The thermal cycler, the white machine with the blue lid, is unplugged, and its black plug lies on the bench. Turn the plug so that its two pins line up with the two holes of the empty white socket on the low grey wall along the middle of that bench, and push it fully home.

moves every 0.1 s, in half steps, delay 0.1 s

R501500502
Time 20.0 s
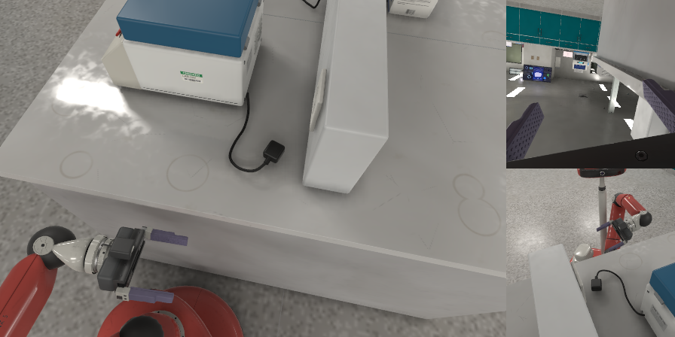C561 R469653279598516489505535593110e386662206

R501496502
R503484501e499486498
R503468501e499468498
R503456501e499458498
R500448500e502456499
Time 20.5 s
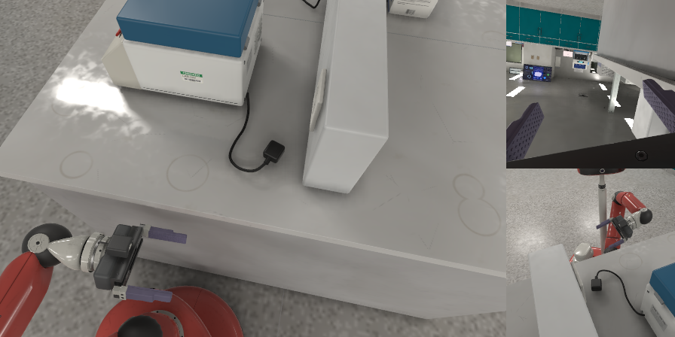C561 R469648280598516489505535594110e386659206

R500452500e502458499
R501458502e500460500
R503458501e500460500
R503460501e497460499
R503458501e497460499
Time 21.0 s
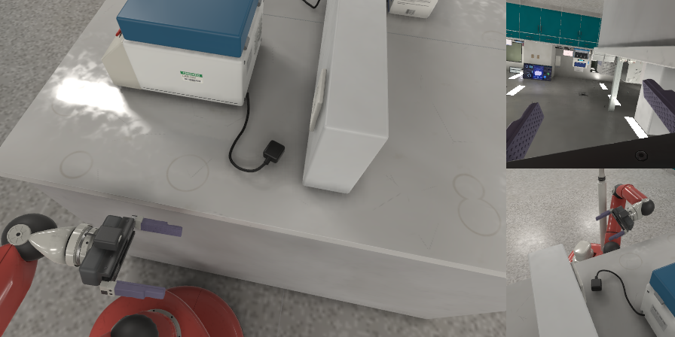C561 R469635279598516489505535593110e387647206

R501460502e499460498
R501462502e499460498
R501470502e497462497
R500482500e497476497
hold
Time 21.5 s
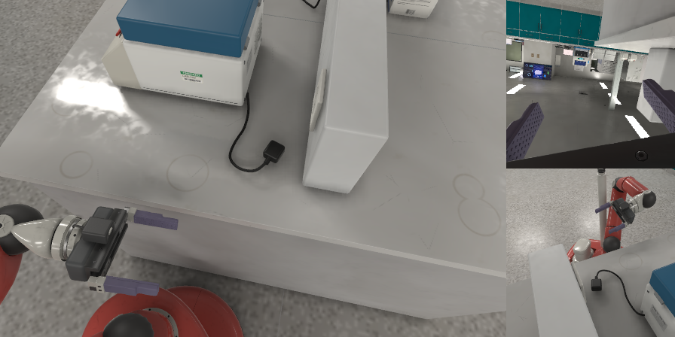C561 R469626280598516489505535594110e386636206

R503500501
hold
hold
R512500509512506504500
R526502519527512510495
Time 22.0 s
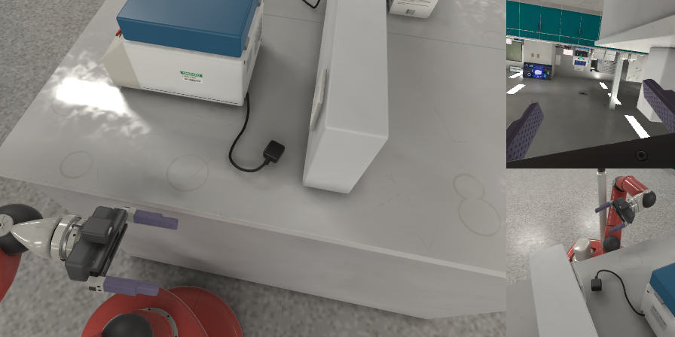C561 R470626280598516488505534594110e386635206

R537504527537516515500
R540502530544520516496
R543502532546524518500e518462568
R544504533548526517496
R542502536548528517500
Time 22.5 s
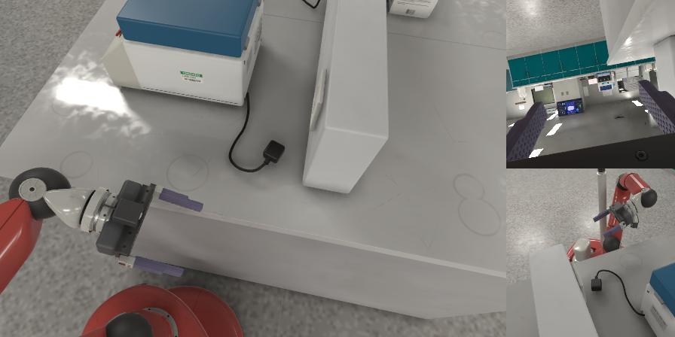C561 R479627287591536481521499598097e390626220

R540502537546530518497
R540502535546530518500
R538500535546530518497
R534498537545530518500
R532500537543532521496e553478549
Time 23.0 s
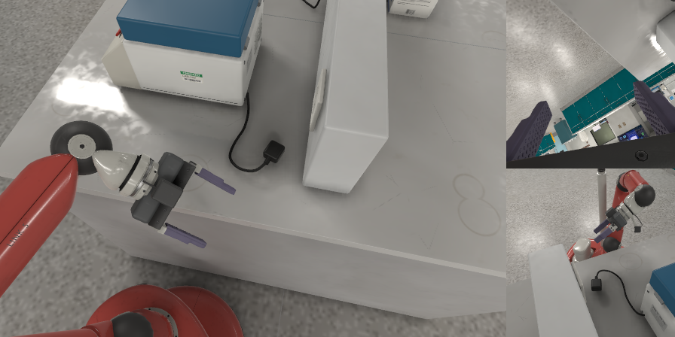C561 R489627297577559478549465580091e401617236

R530500536543532521500
R530498538543532521497
R527496539543532521500
R527496539541534521496
R525494540541534521500
